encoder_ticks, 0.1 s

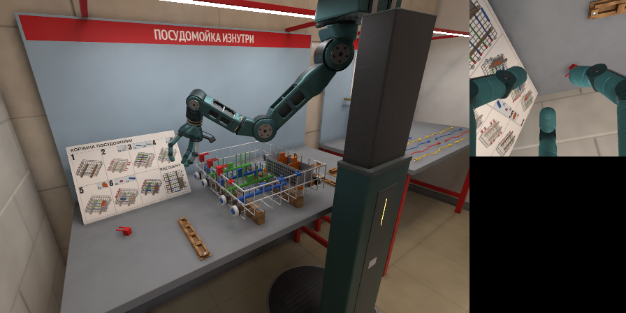R joints -62 39 84 -24 -107 -82, 347 494 193, -6 48 -88, -76 55 35, 48, tips 0 -32 153, 28 16 152, -28 16 152. Torso joints 738. Base. Camera -480 731 505, 81 -47 -34, -51 -86 -4
1344,2487,3007,1776,827,1116,48,0,-32,153,28,16,152,-28,16,152,738,0,0,2048

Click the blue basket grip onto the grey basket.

1375,2476,3024,1814,820,1204,48,0,-32,153,28,16,152,-27,15,152,738,0,0,2048
